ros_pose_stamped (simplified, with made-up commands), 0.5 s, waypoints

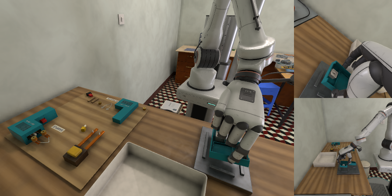R 543 227 92, 8 -3 -100, 99 11 8, 43, tips 22 23 176, 22 111 178, 9 64 90, -15 60 80, -31 59 73. Base. Camera 925 174 433, -71 -48 -51, -57 82 0
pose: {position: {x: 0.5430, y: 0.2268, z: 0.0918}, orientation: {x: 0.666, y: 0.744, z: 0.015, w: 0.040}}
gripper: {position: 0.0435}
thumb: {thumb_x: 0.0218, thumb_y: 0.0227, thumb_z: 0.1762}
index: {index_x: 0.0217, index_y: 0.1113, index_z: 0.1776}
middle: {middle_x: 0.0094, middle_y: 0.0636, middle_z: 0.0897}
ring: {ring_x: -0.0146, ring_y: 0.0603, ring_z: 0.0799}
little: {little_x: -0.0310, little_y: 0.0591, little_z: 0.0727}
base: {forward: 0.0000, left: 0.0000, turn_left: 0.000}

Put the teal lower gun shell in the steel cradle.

pose: {position: {x: 0.5393, y: 0.2227, z: 0.0803}, orientation: {x: 0.666, y: 0.745, z: 0.009, w: 0.041}}
gripper: {position: 0.0283}
thumb: {thumb_x: 0.0240, thumb_y: 0.0526, thumb_z: 0.1707}
index: {index_x: 0.0247, index_y: 0.0802, index_z: 0.1716}
middle: {middle_x: 0.0092, middle_y: 0.0631, middle_z: 0.0899}
ring: {ring_x: -0.0149, ring_y: 0.0608, ring_z: 0.0795}
little: {little_x: -0.0301, little_y: 0.0588, little_z: 0.0733}
base: {forward: 0.0001, left: 0.0000, turn_left: 0.000}
